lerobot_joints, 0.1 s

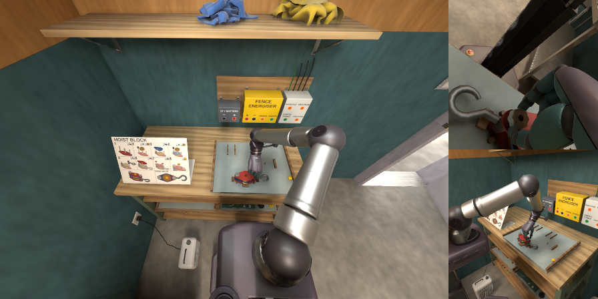R joints 29 71 45 82 -37 84 -155, 465 -14 92, -1 2 -100, -100 0 1, 11, tips 15 28 124, 15 64 125, 7 45 62, -10 42 56, -22 41 51. Torso joints 824. Base. Camera 19 156 864, 63 2 -78, 3 -100 0
{"j1.pos": 28.7, "j2.pos": 70.6, "j3.pos": 44.9, "j4.pos": 82.3, "j5.pos": -37.1, "j6.pos": 84.0, "j7.pos": -154.6, "grip.pos": 12, "thumb_x.pos": 15.1, "thumb_y.pos": 28.4, "thumb_z.pos": 124.0, "index_x.pos": 15.1, "index_y.pos": 63.7, "index_z.pos": 125.3, "middle_x.pos": 6.7, "middle_y.pos": 45.4, "middle_z.pos": 62.4, "ring_x.pos": -9.9, "ring_y.pos": 42.1, "ring_z.pos": 56.2, "little_x.pos": -21.6, "little_y.pos": 41.4, "little_z.pos": 51.2, "t1.pos": 824.1, "forward.pos": 0.0, "left.pos": 0.0, "turn_left.pos": 0.0}

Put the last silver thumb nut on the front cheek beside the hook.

{"j1.pos": 31.4, "j2.pos": 71.0, "j3.pos": 45.3, "j4.pos": 82.1, "j5.pos": -33.0, "j6.pos": 81.6, "j7.pos": -148.2, "grip.pos": 0, "thumb_x.pos": 16.1, "thumb_y.pos": 43.4, "thumb_z.pos": 120.0, "index_x.pos": 17.4, "index_y.pos": 47.4, "index_z.pos": 119.9, "middle_x.pos": 6.7, "middle_y.pos": 44.6, "middle_z.pos": 63.2, "ring_x.pos": -9.9, "ring_y.pos": 43.1, "ring_z.pos": 55.2, "little_x.pos": -20.9, "little_y.pos": 40.7, "little_z.pos": 51.1, "t1.pos": 825.0, "forward.pos": 0.0, "left.pos": -0.1, "turn_left.pos": 0.0}
